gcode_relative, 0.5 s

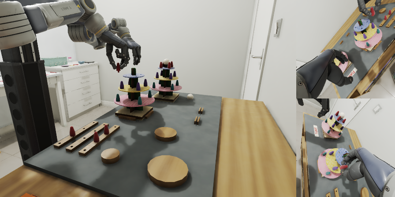R 412 49 233, 6 -6 -100, 69 73 0, 11, tips 15 33 124, 24 59 126, 6 59 126, -10 40 64, -22 39 58. L 334 309 220, 0 0 -100, -94 33 0, 52, tips 15 -13 125, 23 -80 126, 6 -81 126, -10 -40 66, -21 -39 60. Base. Camera 822 -595 326, -38 88 -30, 92 39 0

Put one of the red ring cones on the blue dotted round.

T1 G91 G1 X21.0 Y62.4 Z-1.2 A0.0 B-0.1 C8.5 S7.1
T2 G91 G1 X0.0 Y0.4 Z-0.1 A0.0 B0.0 C0.0 S52.2
